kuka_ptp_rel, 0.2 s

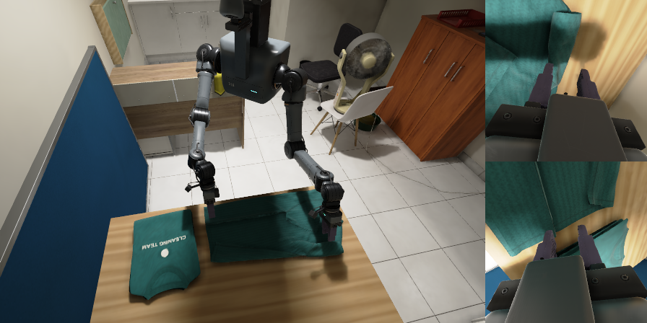R joints 46 -15 -33 48 -33 -59 -60, 640 151 878, 38 32 -87, 65 57 50, 36. L joints 17 14 43 89 -9 -85 95, 478 648 886, 34 29 -90, 67 59 44, 39. Torso joints 435. Base. Camera 1042 537 1838, -58 -33 -75, -50 87 1

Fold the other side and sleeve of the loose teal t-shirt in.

R: PTP_REL {A1 -0.05, A2 0.04, A3 0.00, A4 0.09, A5 -0.03, A6 -0.04, A7 0.02}
L: PTP_REL {A1 3.05, A2 3.03, A3 -0.69, A4 -6.13, A5 0.16, A6 -2.24, A7 -0.46}
